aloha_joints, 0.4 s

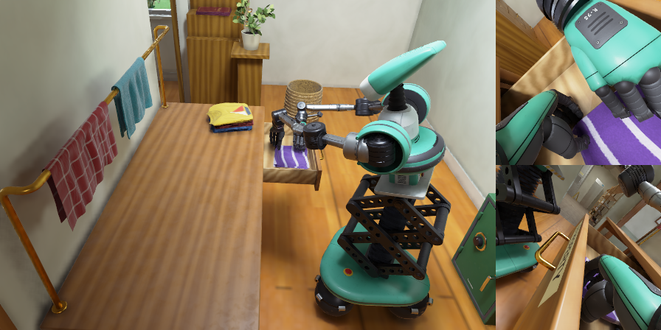R joints 68 37 -59 65 113 -90 -99, 520 -153 690, -12 24 -96, -44 86 27, 29, tips 15 26 124, 21 70 125, 4 70 125, -13 70 122, -27 72 109. L joints 91 -10 -87 30 87 -60 -25, 631 -96 690, -12 25 -96, -44 86 27, 32, tips 15 -23 124, 21 -69 125, 4 -70 125, -12 -70 122, -28 -72 110. Torso joints 138. Base. Camera -53 1373 1737, 41 -69 -59, -85 -53 2
[1.583, -0.179, -1.527, 0.521, 1.514, -1.055, -0.440, 0.33, 0.015, -0.023, 0.124, 0.021, -0.069, 0.125, 0.004, -0.070, 0.125, -0.012, -0.070, 0.122, -0.028, -0.072, 0.110, 1.188, 0.652, -1.030, 1.143, 1.977, -1.573, -1.728, 0.30, 0.015, 0.026, 0.124, 0.021, 0.070, 0.125, 0.004, 0.070, 0.125, -0.013, 0.070, 0.122, -0.027, 0.072, 0.109, 0.138, 0.000, 0.000, 0.000]

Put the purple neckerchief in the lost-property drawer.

[1.581, -0.247, -1.512, 0.400, 1.527, -1.055, -0.500, 0.34, 0.015, -0.023, 0.124, 0.021, -0.071, 0.126, 0.004, -0.070, 0.125, -0.012, -0.070, 0.122, -0.028, -0.073, 0.109, 1.190, 0.647, -1.029, 1.115, 1.975, -1.583, -1.748, 0.38, 0.015, 0.019, 0.125, 0.021, 0.070, 0.125, 0.004, 0.071, 0.125, -0.013, 0.071, 0.122, -0.027, 0.073, 0.109, 0.137, 0.000, 0.000, 0.000]
